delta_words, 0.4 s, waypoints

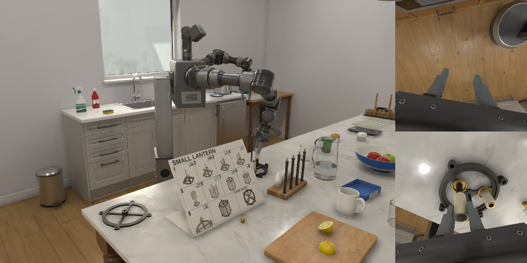R 340 573 1626, -25 97 -2, 10 0 -100, 24. L 390 412 2426, 0 100 0, -95 0 -31, 50. Base. Camera 683, 0 27 96, 100 0 0

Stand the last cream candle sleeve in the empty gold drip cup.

R down 43 close 24 L right 0 B500500500
